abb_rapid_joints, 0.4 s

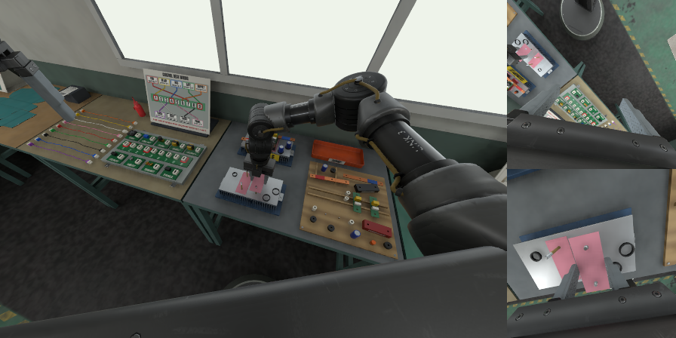R joints 89 9 -112 88 -68 0 15, 523 -88 938, 0 0 -100, -44 -90 0, 47. L joints 161 36 -131 114 -79 51 164, 400 321 1362, 0 0 -100, -22 98 0, 110. Torso joints 842. Base. Camera 124 -10 1530, 61 -8 -79, -14 -99 0
T_ROB_R: MoveAbsJ [89.4,9.3,-112.1,87.7,-67.7,0.1,14.6], vmax, fine, tool0;
T_ROB_R: g_MoveTo 46.9;
T_ROB_L: MoveAbsJ [161.4,36.4,-131.4,114.2,-79.2,51.4,164.3], vmax, fine, tool0;
T_ROB_L: g_MoveTo 110.0;
Set_torso [841.5];
Set_base [0.0,0.0,0.0];

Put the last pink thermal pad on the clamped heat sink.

T_ROB_R: MoveAbsJ [88.3,9.0,-112.6,86.6,-67.0,-0.6,13.9], vmax, fine, tool0;
T_ROB_R: g_MoveTo 37.5;
